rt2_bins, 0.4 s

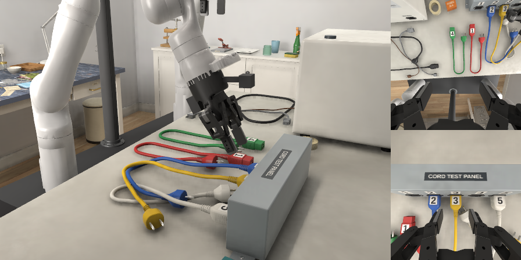R 570 -284 134, 50 4 -87, 7 -100 0, 50. L 375 -29 376, 0 0 -100, 0 -100 0, 85. Camera 868 -933 414, -48 80 -34, 86 52 1

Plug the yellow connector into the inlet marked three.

0 116 127 154 128 128 128 106 128 128 128 128 128 128 0
